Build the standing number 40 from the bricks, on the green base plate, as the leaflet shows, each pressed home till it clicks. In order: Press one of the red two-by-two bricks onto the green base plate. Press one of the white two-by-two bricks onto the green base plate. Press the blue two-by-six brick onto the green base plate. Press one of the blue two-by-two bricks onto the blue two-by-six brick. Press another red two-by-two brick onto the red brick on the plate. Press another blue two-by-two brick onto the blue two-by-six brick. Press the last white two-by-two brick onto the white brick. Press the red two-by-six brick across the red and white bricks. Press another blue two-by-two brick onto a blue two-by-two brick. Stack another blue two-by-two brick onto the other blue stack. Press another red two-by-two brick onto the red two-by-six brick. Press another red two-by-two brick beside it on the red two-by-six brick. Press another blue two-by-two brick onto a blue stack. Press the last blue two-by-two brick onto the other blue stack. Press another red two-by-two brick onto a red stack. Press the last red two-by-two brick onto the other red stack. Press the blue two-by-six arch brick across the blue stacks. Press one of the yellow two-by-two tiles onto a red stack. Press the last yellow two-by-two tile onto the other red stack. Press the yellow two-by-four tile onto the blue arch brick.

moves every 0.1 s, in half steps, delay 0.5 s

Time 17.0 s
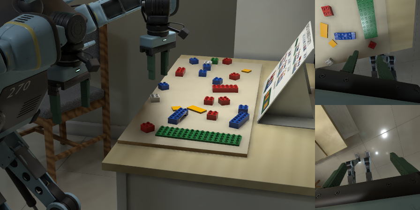C521 R446613543501600500455501411110e395570485 L496617615500600500430500428046e499559692

L496552500500508500500
L498536500500506500500
L500520500
hold
hold
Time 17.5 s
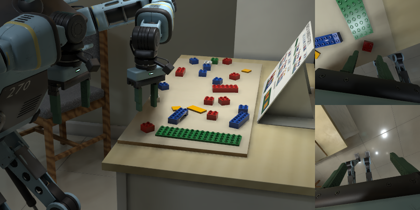C521 R446613543501600500455501411110e395570485 L490640614500600500420500440046e503569688

hold
L506510496500498500500
L510520493500496498500
L508528495500496498500
L502528498500498500500
L500524500
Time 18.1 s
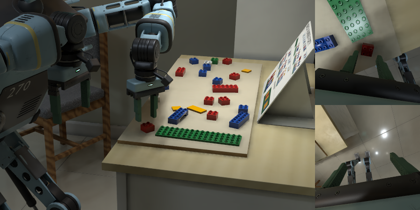C521 R446613543501600500455501411110e395570485 L489645614500600500418500443046e504571687

L500518500
hold
hold
hold
L500500500500500500460
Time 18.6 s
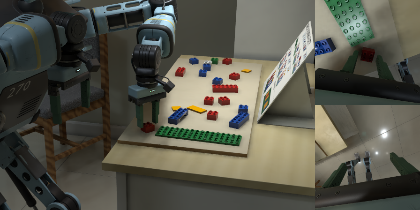C521 R446613543501600500455501411110e395570485 L491651613500600501420500441046e505575685

L500500500500500500460
L500500500500500500463
hold
hold
hold
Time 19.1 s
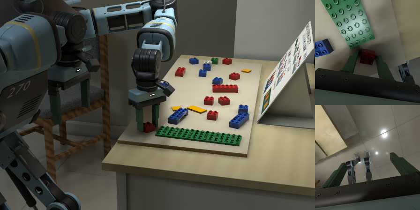C521 R446613543501600500455501411110e395570485 L491653613500600501419500441045e505575685

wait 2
L504480498500496500500
L510458497500490500500
L528450492500478500500e494470500
L547456487500470500500
L557468482500466500500
L557478482500466500500
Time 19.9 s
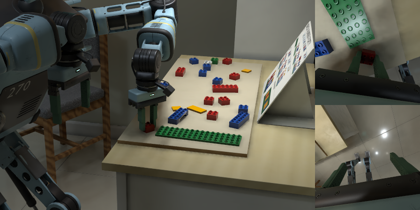C521 R446613543501600500455501411110e395570485 L491651613500600500420500440030e505575685

L557488482500464500500
L559494484500464500500
L561500482498466498500
L563506482498468498500e502502476
L555518484500472498500
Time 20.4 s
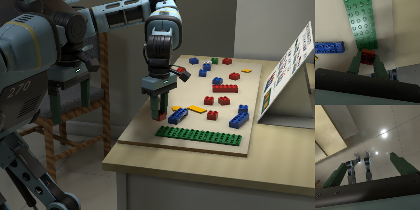C521 R446613543501600500455501411110e395570485 L503641609500600501439500421030e504570684

L543526487500476500500
L524530494500486500500
L508524497
L500514500
hold
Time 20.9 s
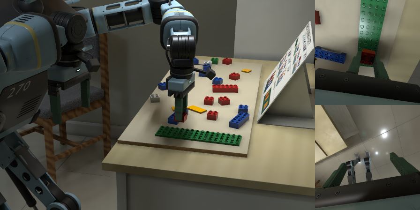C521 R446613543501600500455501411110e395570485 L519642604500600500466500406030e505571678

hold
hold
L500506498
L498512498502502500500
L498514498
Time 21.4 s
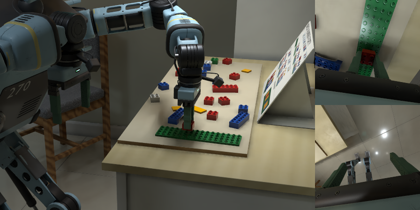C521 R446613543501600500455501411110e395570485 L522647603500600500472500404030e505574677

L500510500
L500508502
L500508500
L502506500
L504506498
L502512500
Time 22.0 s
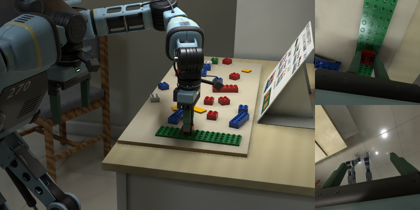C521 R446613543501600500455501411110e395570485 L521649603500600501471501404030e506576676

L500516500
L500520500
L500520500
L500520500
hold
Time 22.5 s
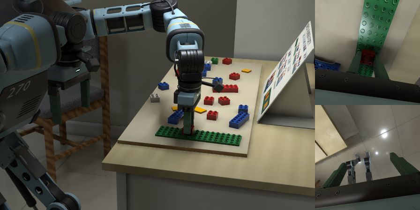C521 R446613544501600500455501411110e395570485 L522651603500600501471501404030e506576675

hold
L500510500
L500502500500500500516
L500500500
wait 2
L498494500
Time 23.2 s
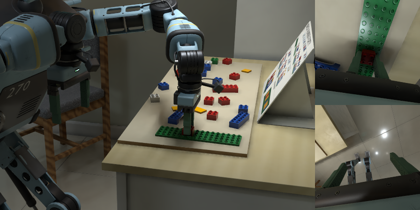C521 R446613544501600500455501411110e395570485 L522651603500600501471501404030e506577675

L498476504500498500500
L495456514500496500500
L485452543500494500500e491468551
L475458574500490500500e485466581
L468470594500486500500
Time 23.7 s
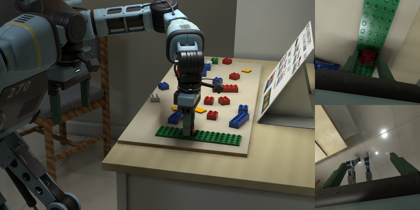C521 R446613543501600500455501411110e395570485 L522651603500600501471501404046e506577676

L465480601500484500500
L463490603500484502500
L463494605500482502500
L463498605500482502500
L463502605500482500500
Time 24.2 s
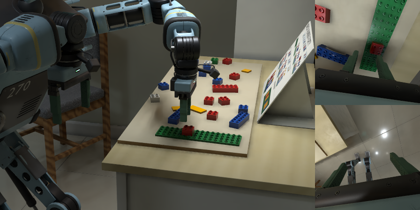C521 R446613543501600501455501411110e395570485 L518641614500600500477500403046e503570692

L463504605500482500500
L465508603502482502500
L467512600502484502500
L466516596500486502500
L469518582500488500500
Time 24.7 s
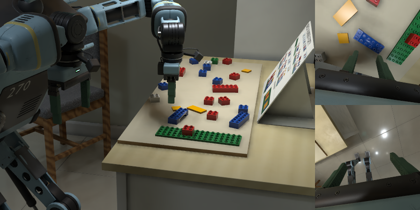C521 R446613543501600501455501411110e395570485 L508638642500600499493499400046e491574721

L476520566502492500500
L485522545502494502500
L492520527
L497512512
L498504504
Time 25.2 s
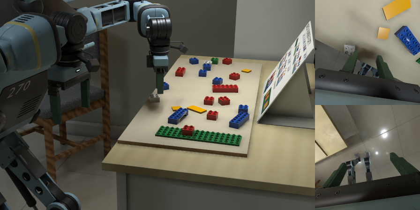C521 R446613543501600501455501411110e395570485 L499641669500600499508499400046e470586744

hold
hold
L504508498
L508516495502500500500
L506522498
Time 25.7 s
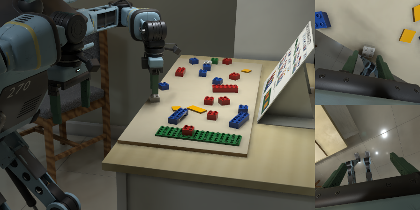C521 R446613543501600500455501411110e395570485 L496646678500600500512500401046e463590748

L502526500
L500524500
L500518500
L500510500
hold
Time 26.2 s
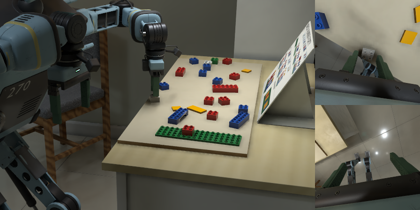C521 R446613543501600500455501411110e395570485 L497649678500600501512501401046e464589747

L500500500
L500500500500500500460
L500500500500500500460
L500500500500500500460
L500500500500500500469
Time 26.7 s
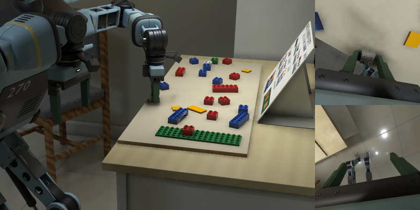C521 R446613543501600500455501411110e395570485 L497653678500600501512501401046e465589747

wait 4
L502480494500502500500
L503462482500504500500
L507456451500508500500
L511462423500512500500
L514472407500514500500
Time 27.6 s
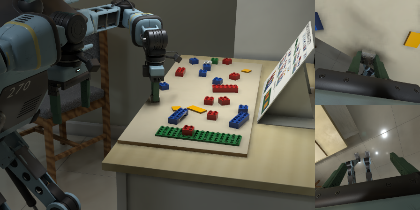C521 R446613543501600500455501411110e395570485 L497653678500600501512501401030e465589747

L513480401500516500500e583450418
L513486399500518500500
L515488399498518500500
L513494399498518500500
L515498399500520500500
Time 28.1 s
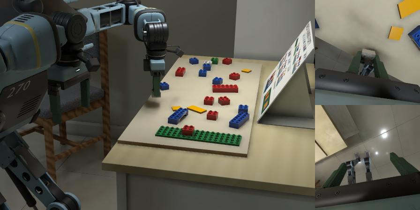C521 R446613543501600500455501411110e395570485 L499644665500600501505501400030e479583737

L515502399500520500500e545482399
L515504399498518500500e535484401
L514508405498514500500
L512512413500512498500
L509518431498510498500
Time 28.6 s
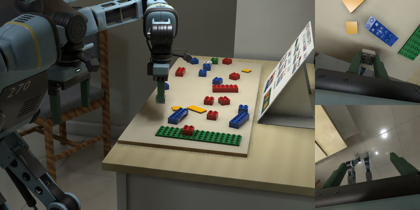C521 R446613543501600500455501411110e395570486 L502641638500600501488501401030e497573711

L507524449498508500500
L504526474
L501524490
L500514500
hold
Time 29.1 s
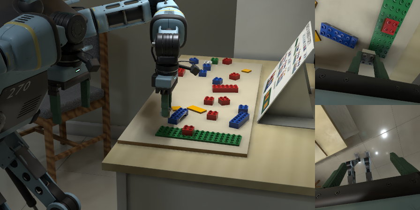C521 R446613543501600500455501411110e395570486 L506643613500600502474501404030e504573686

hold
L500500500
hold
L500506500500502500500
L500510500
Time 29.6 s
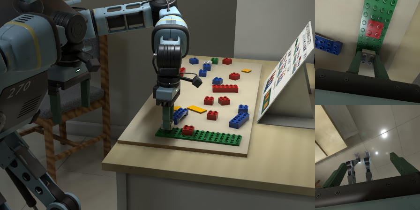C521 R446613543501600500455501411110e395570485 L506648608499600501471501404030e505575682

L500512500
L500510500
L502506500
L504506500
L502510500
L502516500500500498500
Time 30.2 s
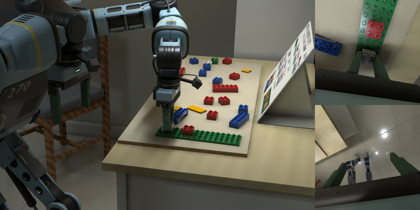C521 R446613543501600500455501411110e395570485 L506650607499600501470500404030e505576682

L500522500
L500522500
hold
hold
L500510500
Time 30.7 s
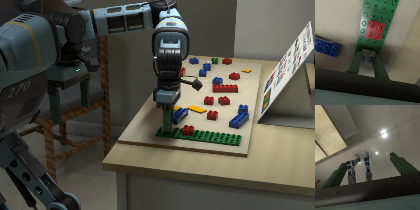C521 R446613544501600500455501411110e395570485 L506651607500600501471501404030e505577682

L500502500500500500516
L500500500
hold
L500498500
L500494500
L504476502500496500500e498484500
L510458503500490500500e494470506
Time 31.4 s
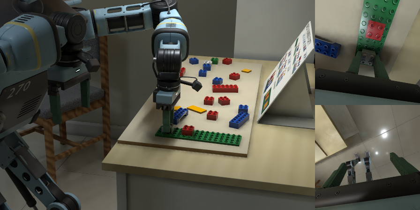C521 R446613543501600500455501411110e395570485 L506651607500600501471501404042e505577682

L531452510500478500500e495476512
L549458519500468500500e495486518
L561466520500464498500
L560482522500462500500
L557488520500462500500
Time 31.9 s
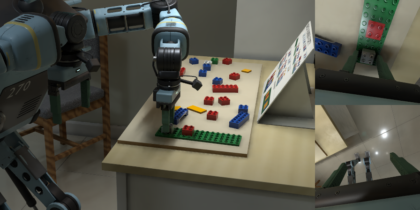C521 R447613543501600500455501411110e395569485 L507647608500600501473501404046e505573683

L555492520500464500500
L553496518500464500500
L553498518500464500500
L553498518500462498500
L551500519500462498500
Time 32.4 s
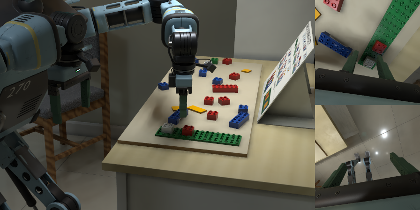C521 R446613543501600500455501411110e395570485 L521639612500600501503501400046e504572687

L551502519500464498500
L553504518500464500500
L554506520500464500500e501498488
L555506520500464498500e503504486
L557508520500464498500e505510482
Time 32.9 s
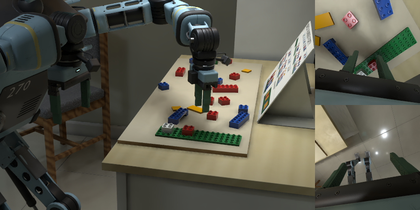C521 R446613543501600500455501411110e395570485 L536638617500600500538500407046e504573687

L560514522500464500500
L559516520500466500500
L553522518500470498500
L541524515500478498500
L525524510500486498500
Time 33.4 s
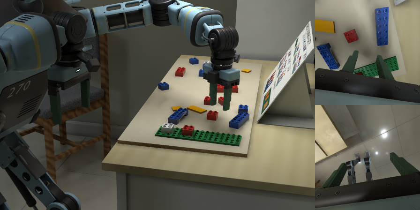C521 R446613543501600500455501411110e395570485 L550639622500600500567500426046e505575683

L510516503500492500500
L504504500
hold
hold
L500520500
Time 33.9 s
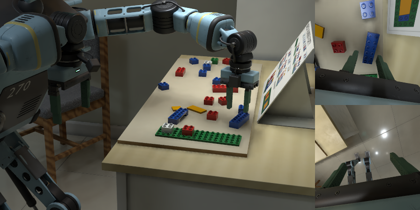C521 R446613543501600500455501411110e395570485 L564645627500600500584500446046e506580677

L500538500500502500500
L500536498
L500520498
L500510500
hold
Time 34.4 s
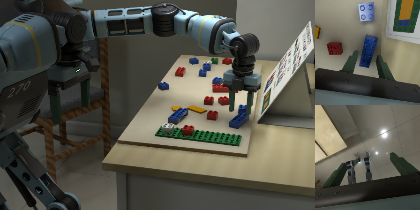C521 R446613543501600500455501411110e395570485 L565646627500600500585500448046e506581676

hold
L500498500500500500460
L500498500500500500460
L500500500500500500462
hold
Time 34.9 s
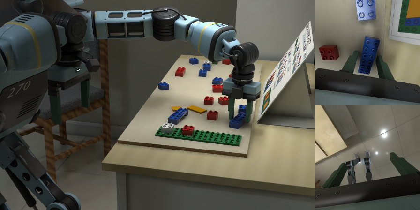C521 R446613543501600500455501411110e395570485 L565653627499600500585500447046e506584676

hold
hold
L498480496500508500500
L495462492500516500500
L489458483500526500500
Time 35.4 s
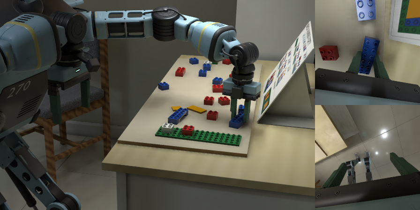C521 R446613543501600500455501411110e395570485 L565653627499600500585500447030e506584676

L482468473500532500500
L480474469500536500500
L480482469500536500500
L482488469500536500500
L482490469500536500500
L482492469500536502500
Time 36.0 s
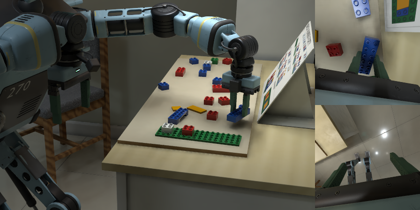C521 R446613543501600500455501411110e395570485 L562645624500600500574500433030e506580676

L480494469502536502500
L480496469502536500500e497490484
L482496469500536500500
L482498471500536500500
L480502471500536500500
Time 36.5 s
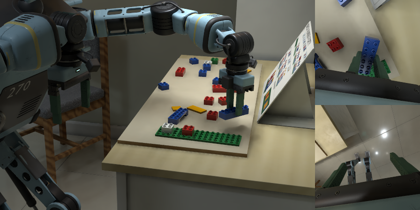C521 R446613543501600500455501411110e395570485 L557641615500600500547500412030e506578672

L480502469500536500500
L480502467500536500500
L480506465500536500500
L480510465500536500500
L480518467500534500500
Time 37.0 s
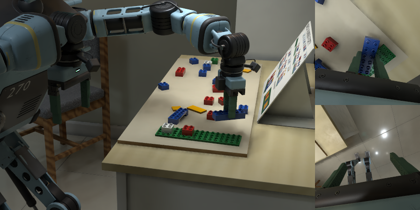C521 R446613543501600500455501411110e395570485 L552641607500600501515501401030e506577668

L480526469500532500500
L489530481500522500500
L498526494
L500514500500502500500
hold
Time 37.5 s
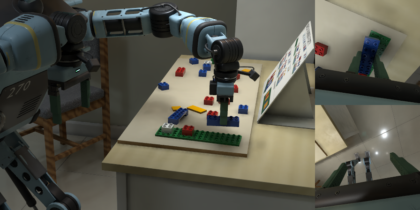C521 R446613543501600500455501411110e395570485 L546643598500600501481501402030e505579663

hold
L498506500
L498510500498500502500
L500512502
L502508500
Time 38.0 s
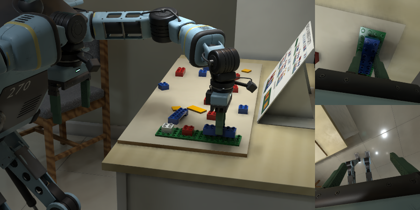C521 R446613543501600500455501411110e395570485 L545648596500600501471501404030e505582661

L502504498
L504506498
L502514500
L500524500
L500532500
L498536500
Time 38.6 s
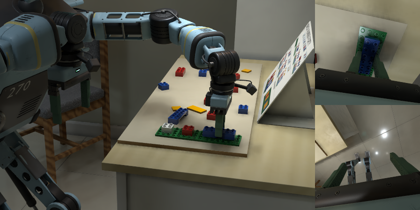C521 R446613543501600500455501411110e395570485 L545650596499600500471500404030e505583661

L498538500
hold
hold
L500516500
L500504500500500500516
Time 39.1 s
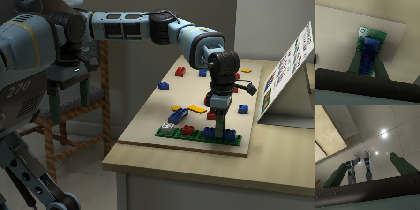C521 R446613544501600500455501411110e395570485 L545650596500600500471500404030e505584660

L500500500
hold
hold
L498494502
L498478506500498500500
